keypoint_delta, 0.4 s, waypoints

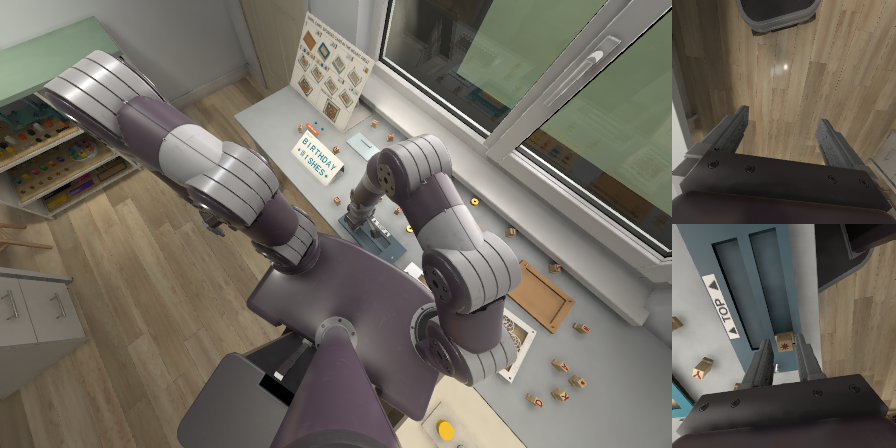R 78 769 294, 0 100 1, -77 1 -64, 32. L -333 691 270, 1 100 0, -80 0 -60, 94. Base. Camera 818, 0 93 36, 100 0 0

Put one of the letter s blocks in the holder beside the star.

R535450516511501472487500528 L500500499500500501500500501
